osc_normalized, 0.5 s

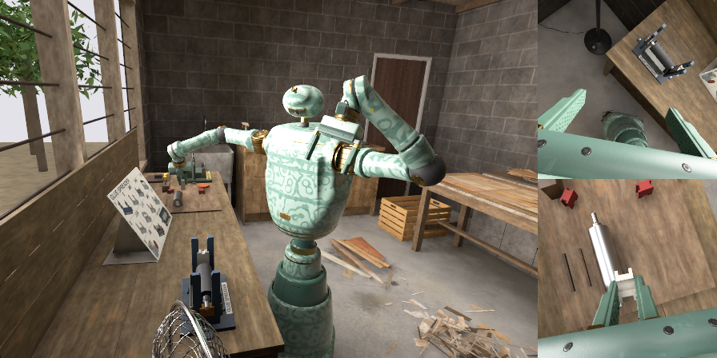R 284 -610 149, -29 -30 -91, -81 59 6, 21. L 378 329 442, 40 -13 -91, 5 -99 16, 110. Base. Camera 1065 778 616, -69 -67 -27, -70 71 4

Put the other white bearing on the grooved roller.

[-0.001, -0.003, -0.002, 0.000, 0.000, 0.000, 1.00, -0.001, -0.005, 0.002, 0.000, 0.000, 0.000, -1.00, 0.040, 0.253, 0.082]
